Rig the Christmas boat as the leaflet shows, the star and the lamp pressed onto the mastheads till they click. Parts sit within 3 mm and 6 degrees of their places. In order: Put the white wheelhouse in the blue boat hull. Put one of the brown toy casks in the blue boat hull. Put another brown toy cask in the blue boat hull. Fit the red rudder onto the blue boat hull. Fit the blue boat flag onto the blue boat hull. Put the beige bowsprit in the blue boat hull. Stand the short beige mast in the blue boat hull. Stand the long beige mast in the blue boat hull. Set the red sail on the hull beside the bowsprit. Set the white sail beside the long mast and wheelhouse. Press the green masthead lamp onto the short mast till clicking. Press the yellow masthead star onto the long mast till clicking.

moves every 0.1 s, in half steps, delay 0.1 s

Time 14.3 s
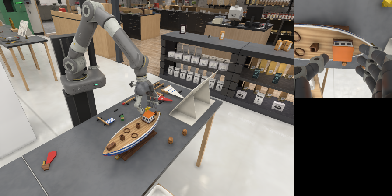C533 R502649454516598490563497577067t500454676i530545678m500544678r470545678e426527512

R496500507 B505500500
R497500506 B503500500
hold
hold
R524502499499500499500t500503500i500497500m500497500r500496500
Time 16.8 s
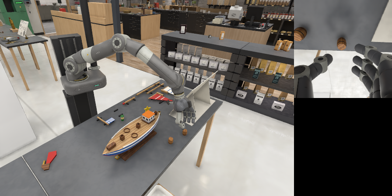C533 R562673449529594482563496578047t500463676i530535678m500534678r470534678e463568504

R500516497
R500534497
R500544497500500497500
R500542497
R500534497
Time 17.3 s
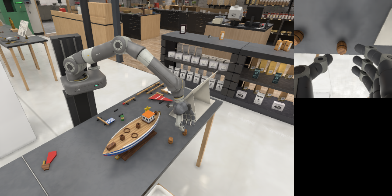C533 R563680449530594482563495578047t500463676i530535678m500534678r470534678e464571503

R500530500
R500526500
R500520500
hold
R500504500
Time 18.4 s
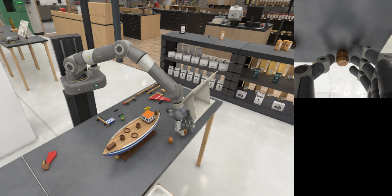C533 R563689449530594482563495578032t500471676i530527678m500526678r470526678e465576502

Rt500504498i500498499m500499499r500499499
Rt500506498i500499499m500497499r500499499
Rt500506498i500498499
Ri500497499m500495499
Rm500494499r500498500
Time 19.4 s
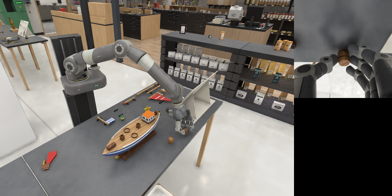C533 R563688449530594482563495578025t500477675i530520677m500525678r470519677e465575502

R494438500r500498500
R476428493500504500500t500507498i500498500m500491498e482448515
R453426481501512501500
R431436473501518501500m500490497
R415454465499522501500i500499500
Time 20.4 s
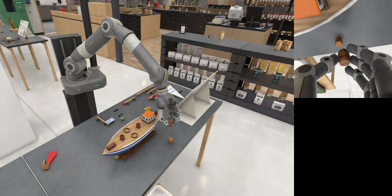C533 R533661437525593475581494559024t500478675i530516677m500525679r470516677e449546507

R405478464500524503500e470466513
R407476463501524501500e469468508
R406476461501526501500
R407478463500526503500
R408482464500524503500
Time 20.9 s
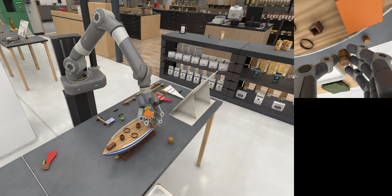C533 R506654426518594470593494537024t500478675i530516677m500525679r470516677e439536509

R413496465500522503500
R424510468499520501500
R456524481500512500500
R487532496
R500524500
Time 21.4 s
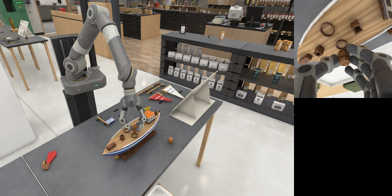C533 R485655418512594467598494520024t500478675i530516677m500525679r470516677e433532507

Ri500499500m500488497r500499500
hold
hold
R496506501501500496500
R492510500501500490500
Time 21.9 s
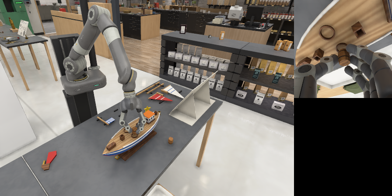C533 R485658418512594467598495520024t500478675i530515677m500525679r470515677e435533507

R492512497500500492500
R496512499
R501514501
R501512501
hold
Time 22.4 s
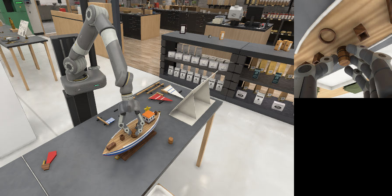C533 R484661418516593468598490519024t500478676i530515677m500525679r470515677e433532503

R500502500
R500502500
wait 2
Rm500487496
Rt500504499m500494498
R500500500t500501500m500500501
Rt500498500i500502500m500502500r500502500
Rt500497500i500503500m500503500r500503500
Rt500496500i500505500m500503499r500505500
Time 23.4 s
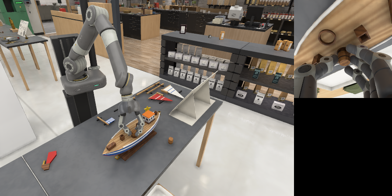C533 R484662418516593468598490519026t500477676i530516677m500527680r470515677e433533503

Rt500491500i500511501m500507500r500511501
Ri500512501m500506499r500513501
Rt500493500i500510501m500503499
Ri500506500m500500499
Ri500503500m500499500r500503500
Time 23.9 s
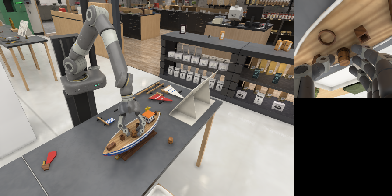C533 R484662418516593468598490519041t500468676i530528678m500533678r470528678e433533503

hold
Rm500499500
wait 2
R500478500
R501454501t500497500i500504500m500503500r500503500
R513444504e490486527
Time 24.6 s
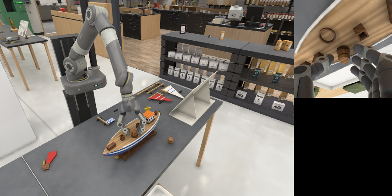C533 R484659418516593468598490519042t500466676i530531678m500532678r470531678e432532504

R528448506
R559472512500500503500
R585494518
R595506522499502504500
R595508522
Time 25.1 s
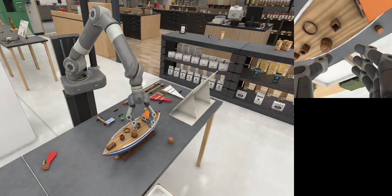C533 R499651421515594468598491519048t500464676i530535678m500535678r470534678e435533510

R595508522500500503500
R593508520500500503500e555552513
R593512520499500501500e555556513
R592518522499498501500
R582534518500498503500
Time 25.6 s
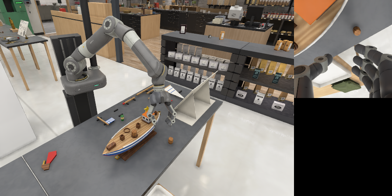C533 R525653428511594467598495519048t500464676i530535678m500535678r470534678e451547513

R571552515
R542566509
R516572504499500499500
R500558500
R499542499
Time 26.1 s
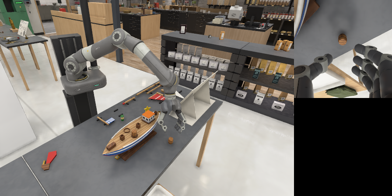C533 R538670431509594467598497519048t500464676i530535678m500535678r470534678e462564512

R499520499
hold
hold
hold
R501518501
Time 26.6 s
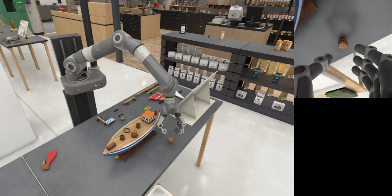C533 R538673430510594467598496519048t500464676i530535678m500535678r470534678e463566511

R500536503
R500542503
R500540503500500497500e511522503
R500534500e510520501
R500528500
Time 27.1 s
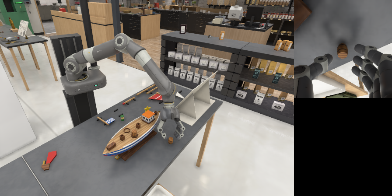C533 R538683431511594467598495519048t500464676i530535678m500535678r470534678e465570511

R499524499
R499520501
R500510500
R500504500
hold
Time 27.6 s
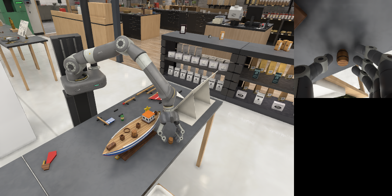C533 R538688431511594467598495519048t500464676i530535678m500535678r470534678e467573510

Rt500504500i500497500m500496500r500496500
Rt500512500i500489500m500488500r500488500
Rt500512500m500488500
Rt500512500i500489500m500488500r500488500
Rt500502499i500499500m500499499r500499499
Rt500505498i500499500m500498499r500498499
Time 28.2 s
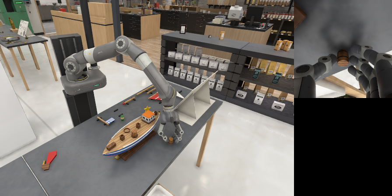C533 R538688431511594467598495519027t500474676i530525678m500524678r470523678e467573510

Rt500507497i500498499m500496498r500498499
Rt500509497m500494498
Ri500497499m500493498r500497499
Ri500498499m500492498
Ri500498500r500498500
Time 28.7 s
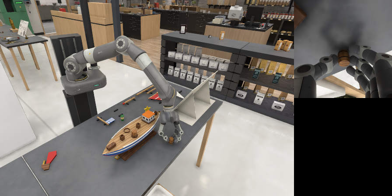C533 R538688431511594467598495519024t500477675i530522677m500525678r470520677e467573510

hold
Rm500491498
R500496500
R500486500
R500474500
R499454499
R499434499
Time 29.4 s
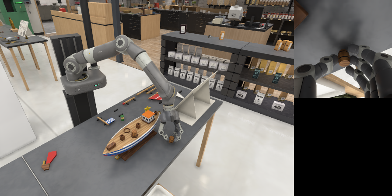C533 R538685431511594467598495519024t500478675i530520677m500525678r470518677e466572510

R496416501
R490404501501498501500
R470404498501496501500
R446414494499492501500
R425432495499488501500e443422514
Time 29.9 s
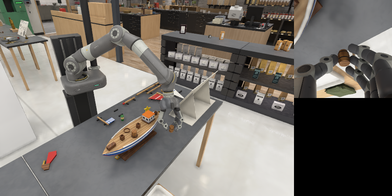C533 R535662431512594468598495521024t500478675i530520677m500525678r470518677e458557512

R411446498501488501500e436424509
R404460497501486501500e432426502
R400468495501486501500t500506499i500499500m500490497r500499500
R397472495501486501500
R397472495500484503500
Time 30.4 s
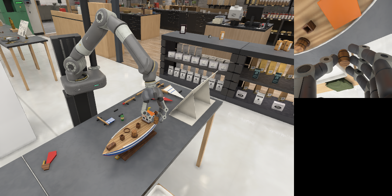C533 R511648430516594469594495533024t500478675i530520677m500525678r470518677e440535514

R400472495500484503500
R400476495501486501500
R397492495501486501500t500507498i500499500m500489497r500499500
R402512495501486501500
R438544497500490500500
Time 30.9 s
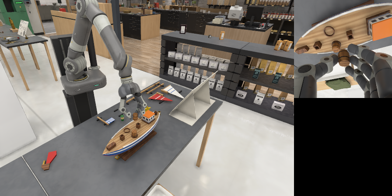C533 R482642428520594472588495547024t500478675i530519677m500525678r470517677e417521511

R470570498
R490568499e531520478
R497548500501500501500e527516485
R499522501
hold
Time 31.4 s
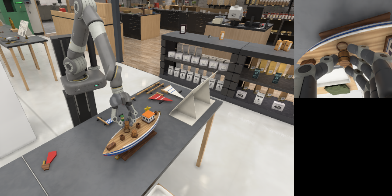C533 R473657428521594473586495551024t500478675i530518677m500525678r470516677e418523505

R500500500
hold
R499502499
R497508497501500496500
R496514496503500492500
R494514497503502494500
R497512500
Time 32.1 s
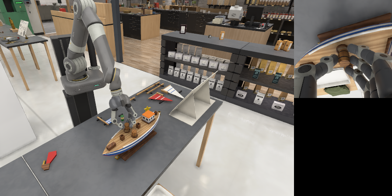C533 R473659427524593474586492551024t500478675i530518677m500525678r470516677e417524502

R501512501
R500512500
R500508500
hold
hold
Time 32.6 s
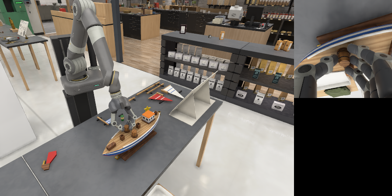C533 R473662427525593474586491551024t500478675i530518677m500525678r470516677e417525500

hold
Rt500505499m500491498
Rt500502499m500497499
Rt500499500i500501500m500501500r500501500
Rt500498500i500503500m500502500r500503500
Rt500496500i500504500m500503500r500504500
Rt500495500i500505500m500504500r500505500
Rt500490500i500510501m500508500r500512501
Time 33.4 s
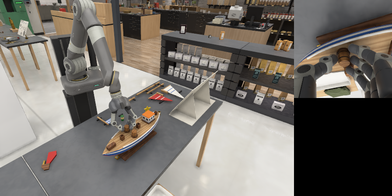C533 R473662428525594474586491551029t500475676i530521677m500528679r470519677e417525500

Rt500492500i500509501m500504499r500511501
Ri500507501m500501499r500509501
hold
Ri500502500m500499500
hold
Ri500501500r500501500
hold
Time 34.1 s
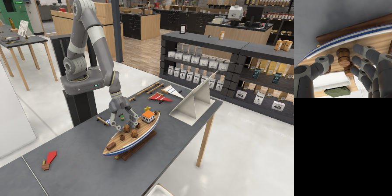C533 R473662428525594474586491551042t500466676i530531678m500531678r470531678e418525500

hold
R499484499
R499466499
R499456501
R499456501
R500462500
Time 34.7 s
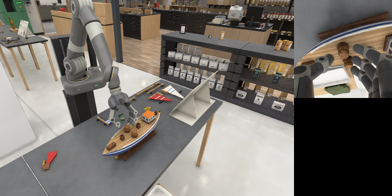C533 R472655428525593474586491551042t500466676i530531678m500531678r470531678e415522503

R501472499
R501486499
hold
R500500500
hold
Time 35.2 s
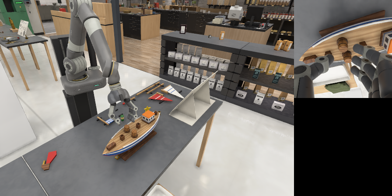C533 R472650427525594474586491551042t500466676i530531678m500531678r470531678e412521506

Ri500501501m500501500r500501500
Rt500491503i500515504m500509503r500512503
Rt500472506i500543503m500527505r500538504
Rt500454504i500565494m500546503r500575490
Rt500449498i500569483m500548498r500571484
Rt500465496i500549481m500535495r500556476
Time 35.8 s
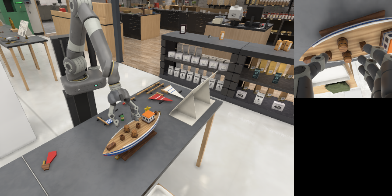C533 R472650427525594474586491551087t500445681i530568682m500555683r470567682e412520506

Rt500481495i500526486
Rt500489496i500514490r500514489
Rt500494497i500511492
Rt500496498 B499500500
B491500500
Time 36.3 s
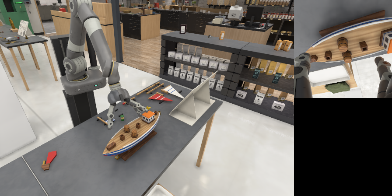C533 R472650427525594474586491551152t500409677i530620660m500590678r470623658e412520506

B476500500
B462500500
B456500500
B459500500
B470500500
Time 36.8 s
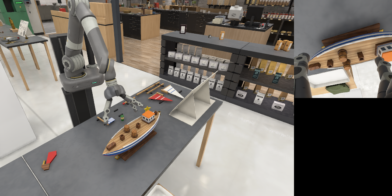C533 R464650440525593474586491551152t500407676i530624657m500590678r470624657e404521518

B486500500
hold
hold
hold
hold
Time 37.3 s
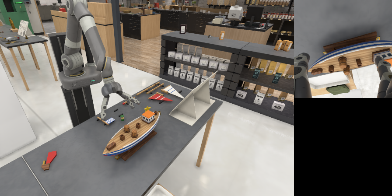C533 R460650446525594474586491551152t500407676i530624657m500590678r470624657e399521525

hold
hold
R482506487501502501500t500508500m500493500
R459514473503502503500t500512500m500489500
R439520459507504504500t500512500m500489500
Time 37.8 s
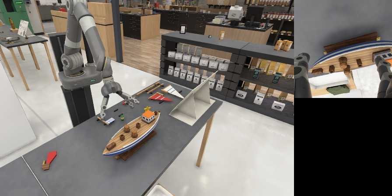C533 R459650446524594475586492550152t500409676i530624657m500589679r470624657e399521524

R425524450507504504500t500510499m500490499
R421526449507504504500t500508499m500490499
R418528446508506506500t500507500m500490500
R418528446507506507500t500506500m500489500
R420528444507506507500t500507500m500488500e502520453
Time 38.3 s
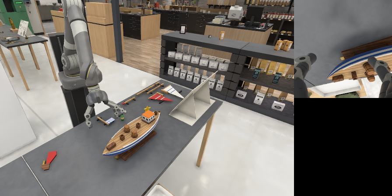C533 R439657432519596480588492546123t500425676i530624657m500571678r470624657e397523512

R420528447508506506500t500507500m500489500e503524452
R418528446508506506500t500508500m500488500
R418528446507506507500t500508500m500488500
R418528446507506507500t500509500m500488499
R418528446506506506500t500509500m500488493
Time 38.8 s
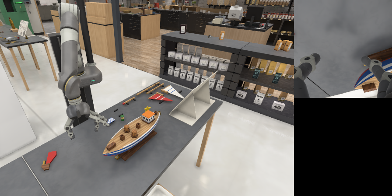C533 R416665417512598487591494541096t500434676i530624657m500554678r470624657e396530498

R418528446506504506500t500509500m500488487
R418528446507504507500t500509500m500489484e492540443
R421528446507506507500t500509500m500496493e492544443
R421528446506506506500t500509498m500497494e485546445
R418528446506506506500t500511491m500499497e481548446
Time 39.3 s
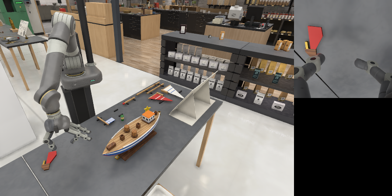C533 R393673402506600494593497536067t500446676i530624657m500536663r470624657e393541482

R423526450506506506500t500512487e479550448
R432524454506504506500t500511484e479546453
R448518464504504504500t500511495i500498502m500493498r500498502e482538465
R462512476503502503500t500499501i500501500m500500499r500501500e489526477
R480506489t500500498m500501500
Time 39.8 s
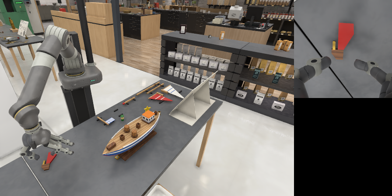C533 R374680389501600500595499531047t500463661i530624657m500534660r470624657e387554468

Rt500501497i500500499m500498499r500499500
Rt500500496m500502501r500499500
Ri500502498r500502498
R500502500t500499499i500503497r500503497
R500518500i500503497r500503497
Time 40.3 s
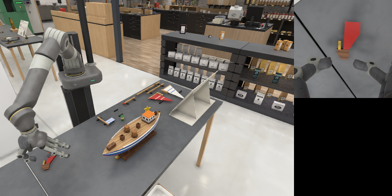C533 R371681387500600500595500531046t500464659i530620661m500533660r470620661e387556467

R500534500499502501500t500500499i500505496r500505496
R501542499r500503497
R501542499i500505496
R500536500i500504497r500505496
R499528501i500502498r500503497
